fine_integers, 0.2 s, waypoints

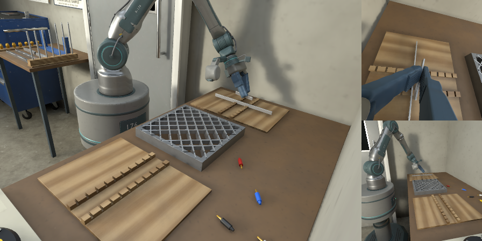R 496 349 892, 64 -7 -76, -10 -99 1, 2. Base. Camera 954 -575 1273, -59 66 -47, 72 69 6
49564,34908,89209,29089,-1445,10615,211,0,0,0

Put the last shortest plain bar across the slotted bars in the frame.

50875,30076,90061,27933,-4685,10255,0,6,-9,1
